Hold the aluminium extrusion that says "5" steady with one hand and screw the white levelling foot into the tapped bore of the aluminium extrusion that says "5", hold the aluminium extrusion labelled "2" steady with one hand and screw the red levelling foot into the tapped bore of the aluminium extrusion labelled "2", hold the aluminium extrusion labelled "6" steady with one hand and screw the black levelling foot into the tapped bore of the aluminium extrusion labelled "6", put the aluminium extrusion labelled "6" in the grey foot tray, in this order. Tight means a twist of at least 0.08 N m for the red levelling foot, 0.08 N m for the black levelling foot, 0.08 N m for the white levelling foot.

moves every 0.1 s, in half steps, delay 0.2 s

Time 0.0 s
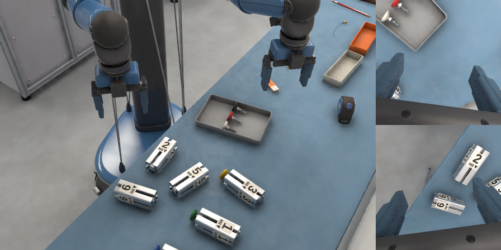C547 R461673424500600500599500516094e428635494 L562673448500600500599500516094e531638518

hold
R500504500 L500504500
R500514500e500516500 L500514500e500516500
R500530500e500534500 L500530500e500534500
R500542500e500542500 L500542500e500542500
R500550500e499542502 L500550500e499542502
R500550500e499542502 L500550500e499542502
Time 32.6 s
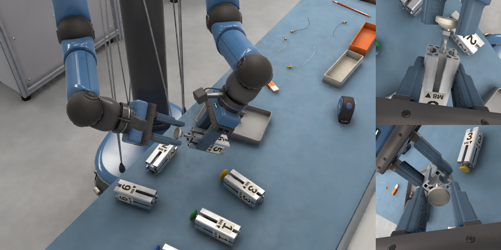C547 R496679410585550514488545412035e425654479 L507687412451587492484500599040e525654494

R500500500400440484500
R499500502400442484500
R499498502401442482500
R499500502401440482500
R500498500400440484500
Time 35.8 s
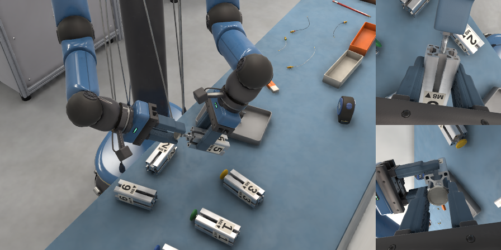C547 R495679410585550514450587494029e425654479 L507687412451587492484500599040e525654494

R502498501579548512500
R500498500597558517500
R500498500600558516500
R502498501600558516500
R502500501600558516500
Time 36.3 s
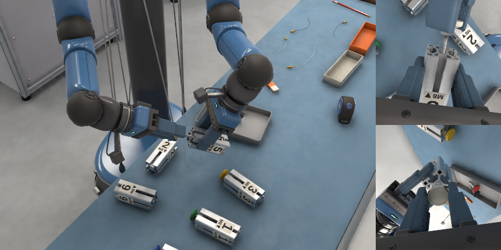C547 R496679410585550514449576541029e425654479 L507687412451587492484500599040e525654494

R502498501600560516500
R502498501600560516500
R502498501600558516500
R502498501600558516500
R500498500600558516500
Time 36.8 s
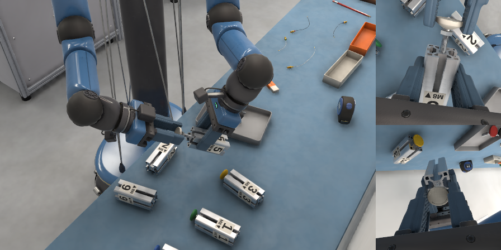C547 R496679410585550514487495599029e425654479 L507687412450586492484500599040e525654494

R502500501600558516500
R502498501600560516500
R501498503600560516500
R501498503600558516500
R502498501600558516500
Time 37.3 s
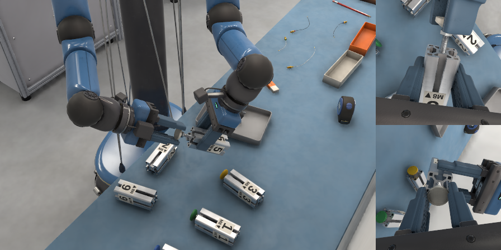C547 R496679410585551514544417535029e425654479 L507687412450586492483500599040e525654494

R502498501600558516500
R502498501600558516500
R502498501600560516500
R502498501600560516500
R502498501600558516500
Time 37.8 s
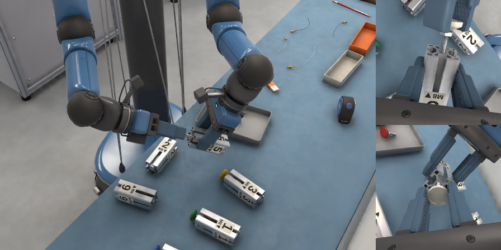C547 R496679410585550514546443432029e425654479 L507687412450586492484500599040e525654494

R502498501600558516500
R502498501600560516500
R502498501600560516500
R502498501598558515500
R502498501592554514500
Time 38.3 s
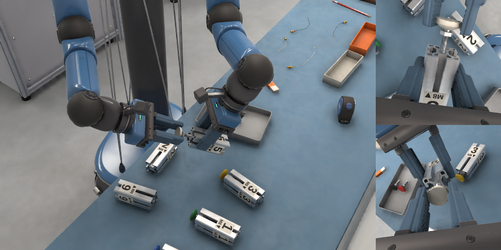C547 R496679410585550514496534406029e425654479 L507687412450586492484500599040e525654494

R500498500558534510500
hold
R502498501503502499500 L499500502
hold
R502498501498500499506
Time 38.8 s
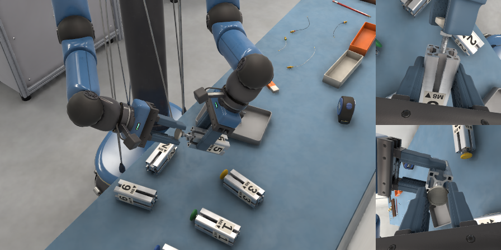C547 R496679410585550514462579452029e425654479 L507687412450586492483500599040e525654494

hold
hold
hold
hold
hold
R497500501494496499500
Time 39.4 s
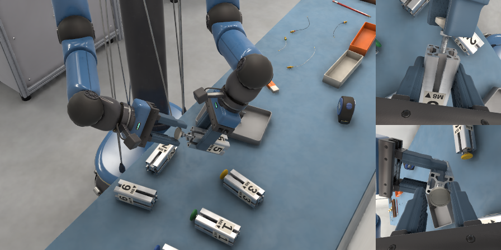C547 R496678410585550514462579452035e425654479 L507687412451587492484500599040e525654495

R499500502458474494500
R499500502419452487500
R499500502403444483500
R499500502401442482500
R500498500401440482500
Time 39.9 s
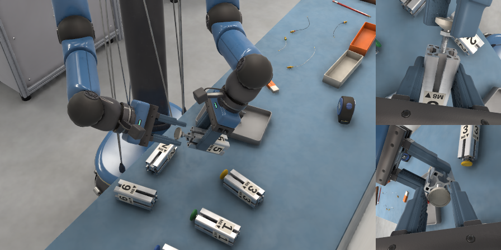C547 R496679410585550514477560423035e425654479 L507687412451587492484500599040e525654495

R500498500400440484500
R499500502400442484500
R499500502401440482500
R499498502401440482500
R500498500400442484500
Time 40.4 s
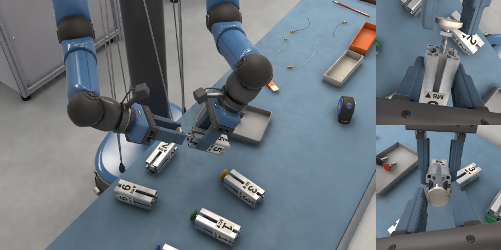C547 R496679410585550515533471410035e425654479 L507687412451587492484500599040e525654495

R500500500400442484500
R499500502400440484500
R499498502400440484500
R500498500401440482500
R500500500401440482500
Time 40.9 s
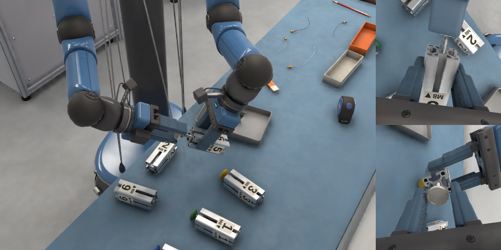C547 R496679410585551515553416487035e425654479 L507687412451587492484500599040e525654495

R500500500400442484500
R499500502400442484500
R499498502400440484500
R500498500400440484500
R500498500401442482500
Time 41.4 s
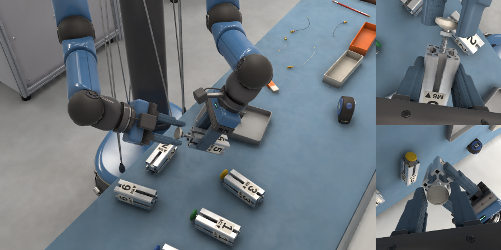C547 R496679410585551514512455588035e425654479 L507687412451587492484500599040e525654495

R500500500401442482500
R500500500398440483500
R500498500398440483500
R501498503401442482500
R499498502401442482500
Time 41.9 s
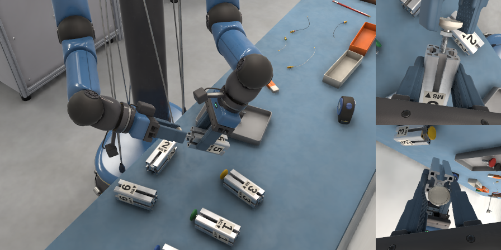C547 R496679410585551514463539585035e425654479 L507687412451587492484500599040e525654495

R500498500406446485500
R500498500442466490500
hold
hold
R500500500500500500500
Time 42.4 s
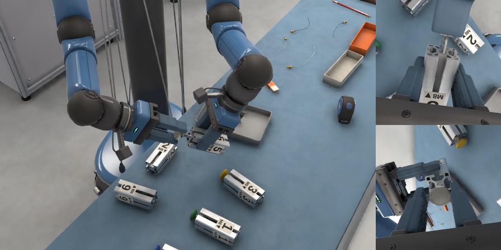C547 R496678410585550513450586495035e425654479 L507687412451587492484500599040e525654495

hold
hold
R499498502500500500491
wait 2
R502498501
R502498501506504501500
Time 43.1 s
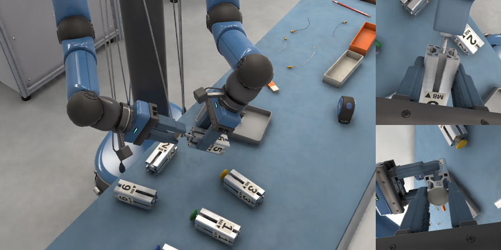C547 R496679410585550514450587494029e425654479 L507687412450586492484500599040e525654495

R502498501544524507500
R502498501581548513500
R502498501595558516500
R501498503600558516500
R502498501600558516500
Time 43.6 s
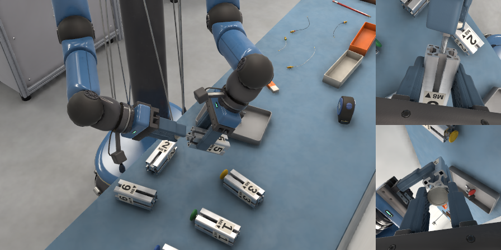C547 R496679410585550514448580530029e425654479 L507687412450586492484500599040e525654495

R502498501600560516500
R502498501600560516500
R502498501600558516500
R502498501600558516500
R502498501600560516500
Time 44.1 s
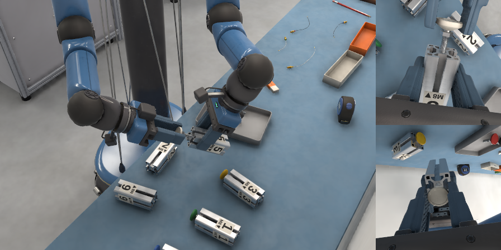C547 R496679410585551514487496599029e425654479 L507687412450586492484500599040e525654495

R502498501600560516500
R502498501600560516500
R502498501602560517500
R502498501600560516500
R502498501600560516500
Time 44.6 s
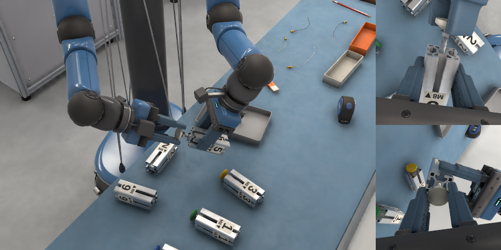C547 R496679410585551514536425555029e425654479 L507687412450586492484500599040e525654495

R502498501600560516500
R500498500600558516500
R500498500600558516500
R502498501600560516500
R502498501600560516500
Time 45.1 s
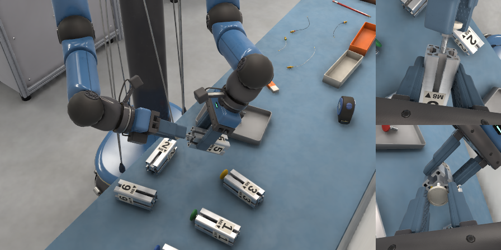C547 R496679410585550515548436440029e425654479 L507687412450586492483500599040e525654495

R502498501598558515500
R502498501600558516500
R502498501600560516500
R502498501600560516500
R502498501600558516500
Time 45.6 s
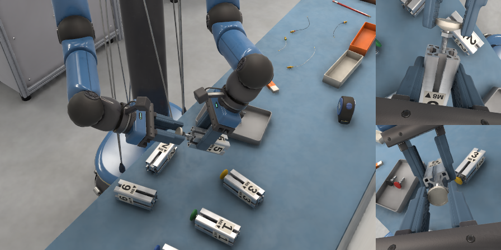C547 R496679410585550514502524403029e425654479 L507687412450586492483500599040e525654495

R502498501594554515500
R502498501556534509500
R502498501519512503500
hold
hold
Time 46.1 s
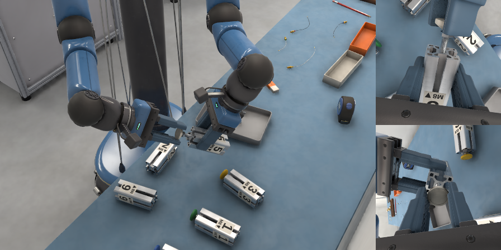C547 R496679410585550514462578450029e425654479 L507687412450586492484500599040e525654495

R502498501498500499506
hold
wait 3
R499500502
R499500502492496498500
R499500502456474493500
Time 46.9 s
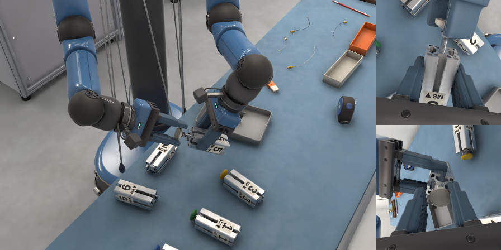C547 R496678410585550514461579452035e425654479 L507687412451587492484500599040e525654495

R499500502421452488500
R500498500405442484500
R500498500401440482500
R499500502400440484500
R499500502400442484500
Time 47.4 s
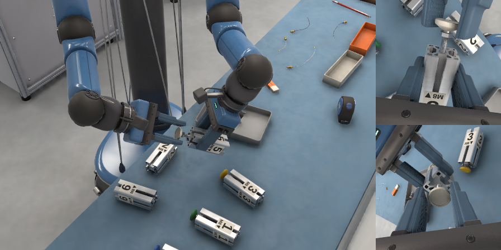C547 R496678410585550514488545412035e425654479 L507687412451587492484500599040e525654495

R499500502401442482500
R499500502401440482500
R499500502400440484500
R500500500400440484500
R500500500400440484500
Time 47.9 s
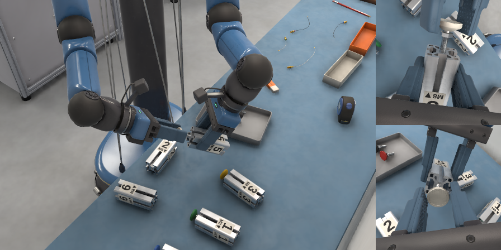C547 R496679411585550515541454422035e425654479 L507687412451587492484500599040e525654495

R499498502400442484500
R499498502400442484500
R499500502400440484500
R500500500400440484500
R500500500401440482500
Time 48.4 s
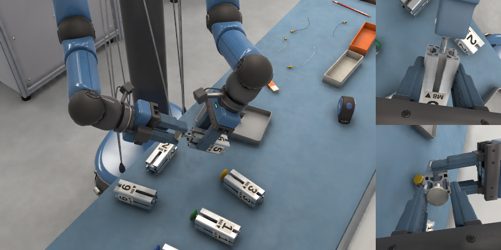C547 R496679411585551514550414509035e425654479 L507687412451587492484500599040e525654495

R500500500401440482500
R500498500400442484500
R499498502400442484500
R499500502400440484500
R500500500400440484500
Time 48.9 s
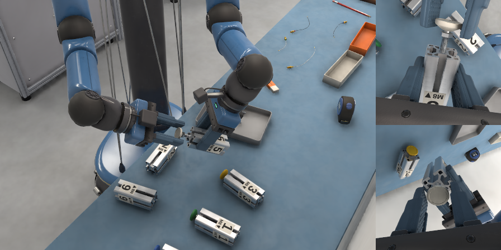C547 R496679410585551514507464593035e425654479 L507687412451587492484500599040e525654495

R500498500398442483500
R501498503401442482500
R499498502401440482500
R500498500400440484500
R500500500406446485500
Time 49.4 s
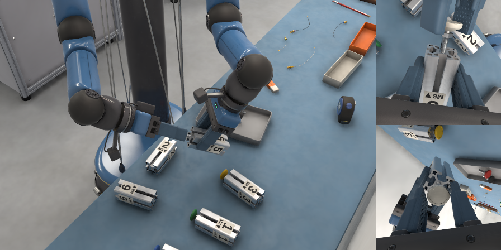C547 R496679411585551513453562563035e425655480 L507687412451587492484500599040e525654495

R501500503442466490500
hold
R500498500
hold
R500498500500500500492
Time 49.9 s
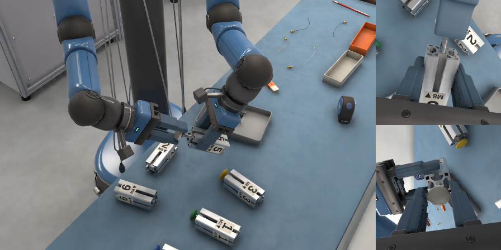C547 R496679411585550514450586494035e425655480 L507687412451587492484500599040e525654495

hold
hold
hold
R499498502506504501500
R499498502542526506500
R500498500579548512500
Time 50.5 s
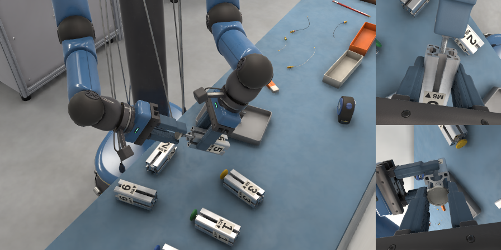C547 R496679411585550514450586494029e425654480 L507687412451587492484500599040e525654495

R500498500595556516500
R502498501600558516500
R501498503600560516500
R499498502600560516500
R499498502600558516500
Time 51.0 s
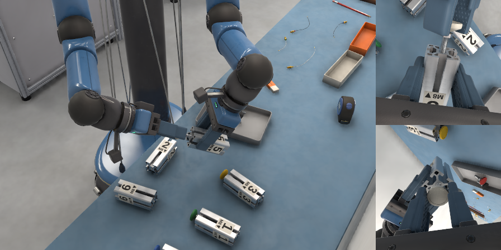C547 R496679410585551513452565559029e425654480 L507687412450586492484500599040e525654495

R500498500600558516500
R500498500600558516500
R501500503600560516500
R501500503600558516500
R501498503600558516500
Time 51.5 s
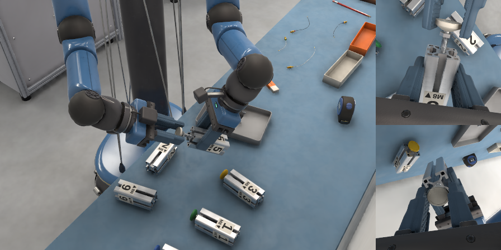C547 R496679410585551514504467594029e425654479 L507687412450586492484500599040e525654495

R499498502600558516500
R499498502600558516500
R499498502600560516500
R501498503600560516500
R501498503600558516500
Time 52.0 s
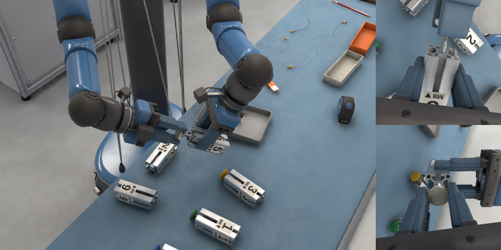C547 R496679411585550515549414514029e425654479 L507687412450586492484500599040e525654495

R501498503601558515500
R502498501601558515500
R502498501600558516500
R499498502600558516500
R501498503600558516500
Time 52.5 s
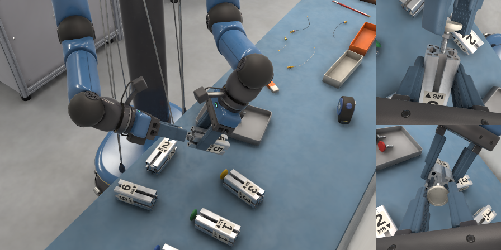C547 R496679411586550514538458418029e425654479 L507687412450586492484500599040e525654495

R501498503602558517500
R502496501600558516500
R502498501600558516500
R502498501594554515500
R499498502558534510500
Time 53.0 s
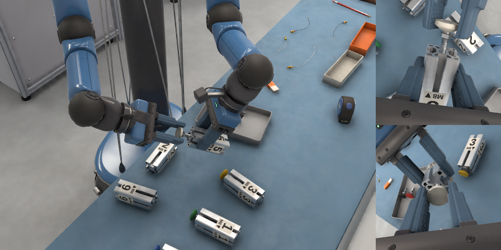C547 R496679411586550514490542410029e425654480 L507687412450586492484500599040e525654495

R499498502519512503500
hold
hold
R502498501500500500506
hold
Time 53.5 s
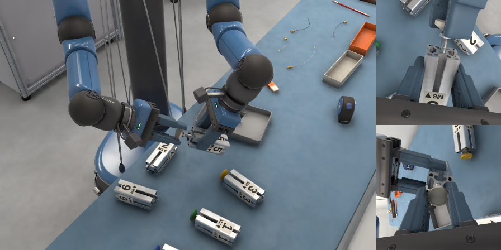C547 R496679411585550513461579452029e425655480 L507687412450586492484500599040e525654495

hold
hold
R497498501492496498500
R497498501456474493500
R499500502419452487500
R500500500405442484500
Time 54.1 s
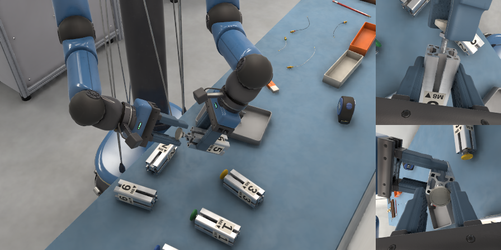C547 R497679411586550513462578449035e425655480 L507687412451587492484500599040e525654495

R500500500403442483500
R500498500400442484500
R499500502400440484500
R499500502400440484500
R500500500401442482500
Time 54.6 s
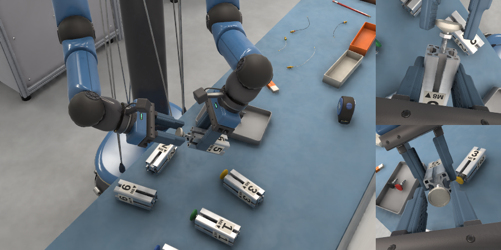C547 R497679410585550514511508401035e425654479 L507687412451587492484500599040e525654495

R500500500401442482500
R499498502398440483500
R499498502400440484500
R500500500400442484500
R500500500400442484500
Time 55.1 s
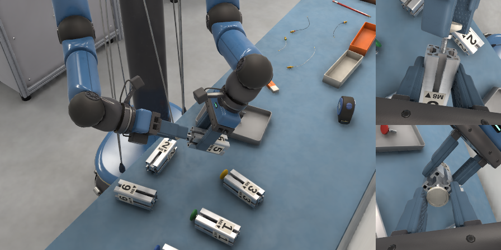C547 R496679411585550515551426456035e425654479 L507687412451587492484500599040e525654495

R499500502400440484500
R499498502400440484500
R500498500400442484500
R500500500400442484500
R500500500400442484500
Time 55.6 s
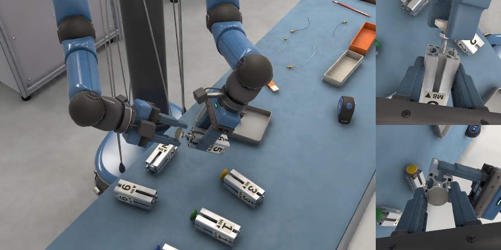C547 R496679411585551514533428561035e426654479 L507687412451587492484500599040e525654495

R500498500400442484500
R498498499400440484500
R498498499400440484500
R500498500400442484500
R499500502401442482500
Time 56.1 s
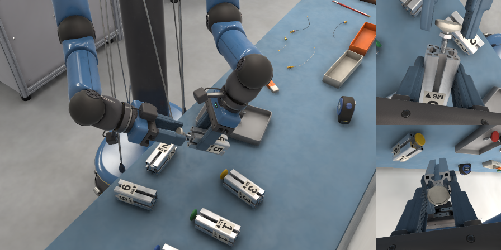C547 R496679410585551513478511597035e425654479 L507687412451587492484500599040e525654495

R499500502400440484500
R500498500400440484500
R500498500407446483500
R499500502442468490500
R499500502481488497500
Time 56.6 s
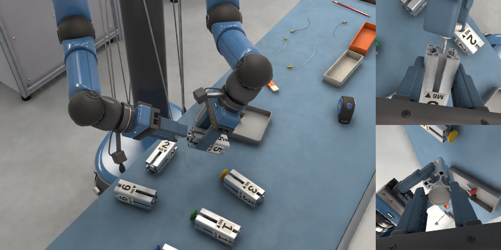C547 R496679410585551514448582523035e425654479 L507687412451587492484500599040e525654495

hold
R500498500500500500500
R500500500500502500492
hold
hold
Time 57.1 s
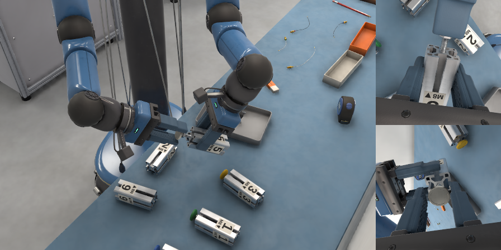C547 R496679410585550514450587493035e425654479 L507687412451587492484500599040e525654495

hold
hold
hold
R501498503506504501500
R501498503542524506500
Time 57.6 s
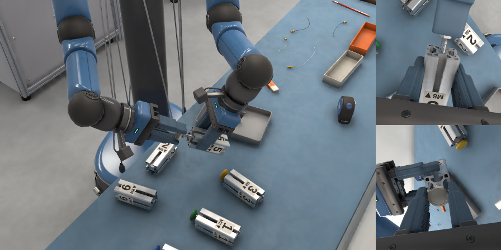C547 R496679410586550513450587494029e425654480 L507687412451587492484500599040e525654495

R501498503581546513500
R500498500597556517500
R502498501600558516500
R502498501600560516500
R501498503600558516500
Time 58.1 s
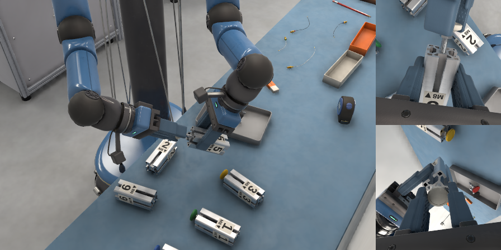C547 R496679410585551513449576540029e425654479 L507687412450586492484500599040e525654495

R501498503600558516500
R500498500600558516500
R500498500600558516500
R502498501600560516500
R502498501600560516500
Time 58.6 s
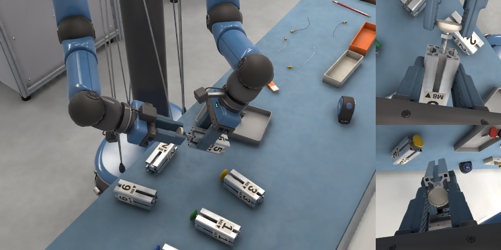C547 R496679410585551514492486599029e425654479 L507687412450586492484500599040e525654495

R502498501600558516500
R500498500600558516500
R500498500600560516500
R500498500600560516500
R500498500600558516500
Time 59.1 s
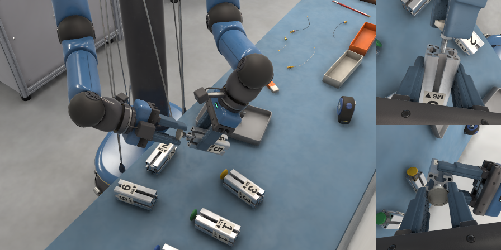C547 R496679411585551515543417535029e426654479 L507687412450586492483500599040e525654495

R500498500600558516500
R500498500600560516500
R500498500600560516500
R500498500600558516500
R500498500600558516500
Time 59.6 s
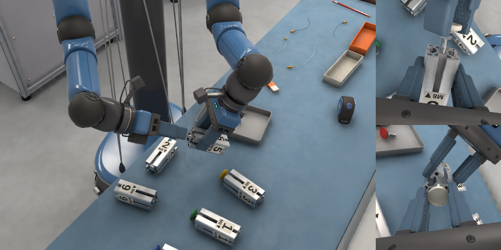C547 R496679411585550515548436440029e425654479 L507687412451587492483500599040e525654495

R500498500600560516500
R500498500599560518500
R500498500599558518500
R502498501600558516500
R502500501592556514500
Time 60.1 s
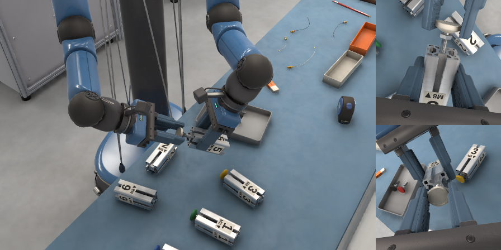C547 R496679410586550514496533406029e425654479 L507687412450586492484500599040e525654495

R500498500556534509500
R499498502520512504500
hold
hold
R500498500498500499506
